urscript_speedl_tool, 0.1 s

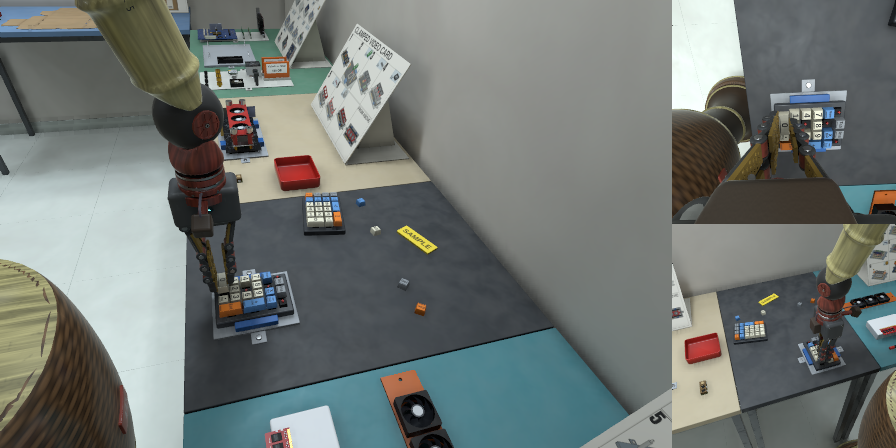R -169 484 465, 1 100 0, 96 -1 27, 14. Camera 552, 3 62 78, 100 -5 0

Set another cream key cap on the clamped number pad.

speedl(in_tool([0.000, 0.000, 0.000, 0.00, 0.00, 0.00]), a=5)
rq_move(236)
